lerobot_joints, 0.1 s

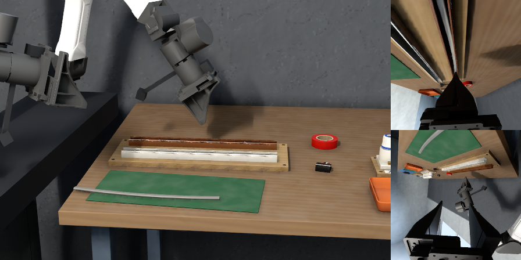R joints 45 -61 161 8 91 -1, 249 -120 991, 69 66 -30, -69 72 -3, 61. L joints 23 16 113 20 105 23, 448 164 875, 55 4 -83, -7 100 0, 0. Camera 699 -1273 1334, -17 93 -31, 98 18 -1
{"right_j1.pos": 44.6, "right_j2.pos": -60.8, "right_j3.pos": 160.6, "right_j4.pos": 7.6, "right_j5.pos": 91.2, "right_j6.pos": -1.5, "right_grip.pos": 81, "left_j1.pos": 23.0, "left_j2.pos": 16.3, "left_j3.pos": 112.9, "left_j4.pos": 20.3, "left_j5.pos": 104.7, "left_j6.pos": 22.9, "left_grip.pos": 0}

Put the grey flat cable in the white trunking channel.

{"right_j1.pos": 44.0, "right_j2.pos": -51.7, "right_j3.pos": 158.6, "right_j4.pos": 5.4, "right_j5.pos": 95.1, "right_j6.pos": 2.2, "right_grip.pos": 70, "left_j1.pos": 21.2, "left_j2.pos": 8.6, "left_j3.pos": 115.4, "left_j4.pos": 23.7, "left_j5.pos": 103.9, "left_j6.pos": 21.4, "left_grip.pos": 53}
